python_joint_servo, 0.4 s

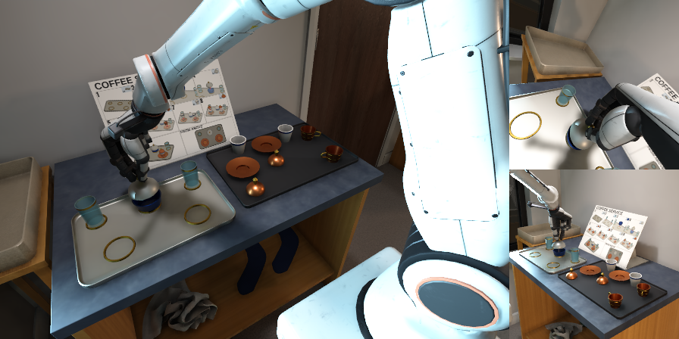R joints -25 19 104 9 25 -28, 629 314 920, 0 0 -100, 82 57 0, 2, tips 22 54 176, 33 77 177, 9 78 178, -15 61 79, -31 60 72. Torso joints 459. Base. Camera 20 311 1348, 69 -38 -62, -50 -87 -2
arm.servo_j([-0.439, 0.332, 1.811, 0.158, 0.428, -0.491])
arm.gripper.move(0.002)
arm.move_thumb(0.022, 0.054, 0.176)
arm.move_index(0.033, 0.077, 0.177)
arm.move_middle(0.009, 0.078, 0.178)
arm.move_ring(-0.015, 0.061, 0.079)
arm.move_little(-0.031, 0.060, 0.072)
torso.move(0.459)
base.move(0.000, 0.000, 0.000)

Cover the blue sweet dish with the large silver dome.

arm.servo_j([-0.435, 0.329, 1.814, 0.168, 0.426, -0.501])
arm.gripper.move(0.000)
arm.move_thumb(0.020, 0.066, 0.172)
arm.move_index(0.032, 0.074, 0.176)
arm.move_middle(0.008, 0.069, 0.173)
arm.move_ring(-0.015, 0.062, 0.079)
